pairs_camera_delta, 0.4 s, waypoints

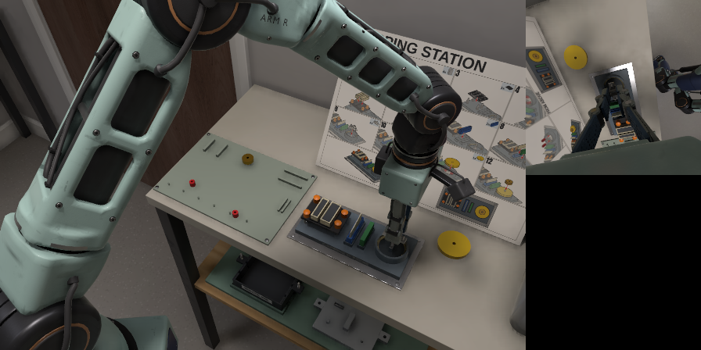R 230 90 835, 7 67 74, -53 66 -54, 16. Base. Camera 775, -6 -67 -74

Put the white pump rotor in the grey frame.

position x=+0 y=+1 z=+1 grip=-7 | base forward=+0 left=+0 turn_left=+0.0
